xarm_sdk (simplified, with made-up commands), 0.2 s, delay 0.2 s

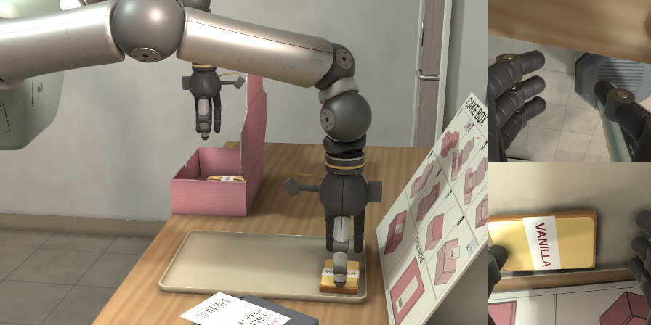R 674 -319 30, 0 -1 -100, 18 98 -1, 109, tips 0 -65 144, 23 62 147, 0 62 147, -23 62 147. L 422 304 83, 0 1 -100, -6 -100 -1, 42, tips 0 31 145, 23 -29 147, 0 -29 146, -23 -28 146. Base. Camera 532 -1313 508, -1 95 -30, 100 1 -2
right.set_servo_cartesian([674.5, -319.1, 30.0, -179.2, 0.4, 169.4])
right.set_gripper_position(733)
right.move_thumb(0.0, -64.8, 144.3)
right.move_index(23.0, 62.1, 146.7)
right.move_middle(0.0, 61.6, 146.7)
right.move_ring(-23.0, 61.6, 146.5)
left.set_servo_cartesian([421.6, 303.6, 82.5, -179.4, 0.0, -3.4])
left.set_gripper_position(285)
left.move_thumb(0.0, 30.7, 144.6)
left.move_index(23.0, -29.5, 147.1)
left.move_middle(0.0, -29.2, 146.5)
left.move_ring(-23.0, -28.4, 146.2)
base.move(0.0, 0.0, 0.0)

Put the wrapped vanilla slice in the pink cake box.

right.set_servo_cartesian([668.8, -332.6, 33.2, -179.9, 0.3, 169.6])
right.set_gripper_position(691)
right.move_thumb(0.0, -58.9, 146.1)
right.move_index(23.0, 62.6, 146.7)
right.move_middle(0.0, 62.0, 146.6)
right.move_ring(-23.0, 61.9, 146.4)
left.set_servo_cartesian([422.1, 303.9, 82.2, -179.5, 0.0, -3.4])
left.set_gripper_position(283)
left.move_thumb(0.0, 30.3, 144.5)
left.move_index(23.0, -29.8, 146.8)
left.move_middle(0.0, -28.7, 146.6)
left.move_ring(-23.0, -28.7, 146.3)
base.move(0.0, 0.2, 0.0)
